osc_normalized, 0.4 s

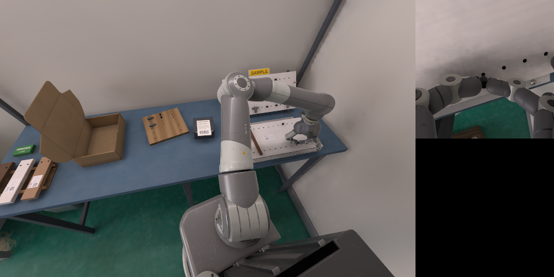R 283 -535 39, -6 -10 -99, -52 -85 12, 5, tips 0 -16 157, 30 95 176, 0 12 159, -30 99 175. Base. Head -23 53. Camera 9 128 747, 56 -24 -79, -39 -92 0

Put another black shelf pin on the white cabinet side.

[-0.001, -0.001, -0.062, 0.000, 0.000, 0.000, 1.00, 0.000, 0.000, 0.000, 0.000, 0.000, 0.000, 0.000, 0.000, 0.000, 0.000, 0.000, 0.000, 0.000, 0.000, 0.000, 0.000, 0.000]
